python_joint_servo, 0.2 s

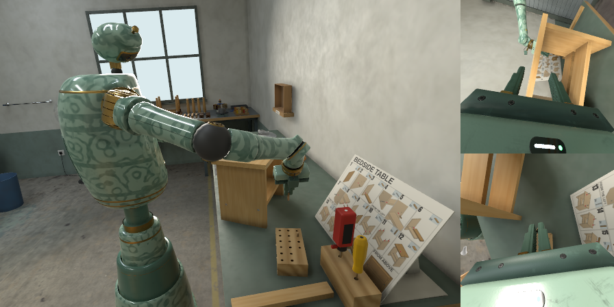R joints 73 55 -87 72 125 -69 137, 533 -335 1002, 16 41 -90, 95 -33 2, 6. L joints 15 43 -34 105 146 -52 14, 397 87 1090, 18 -98 0, 0 0 -100, 50. Torso joints 459. Base. Camera 73 -1051 1443, 31 89 -32, 93 -35 -7
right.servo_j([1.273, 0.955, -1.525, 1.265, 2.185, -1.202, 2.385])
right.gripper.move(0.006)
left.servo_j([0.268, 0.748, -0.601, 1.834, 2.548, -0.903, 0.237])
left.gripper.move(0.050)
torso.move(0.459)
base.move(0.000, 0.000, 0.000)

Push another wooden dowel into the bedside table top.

right.servo_j([1.360, 0.902, -1.499, 1.267, 2.236, -1.332, 2.391])
right.gripper.move(0.000)
left.servo_j([0.268, 0.748, -0.601, 1.835, 2.547, -0.902, 0.237])
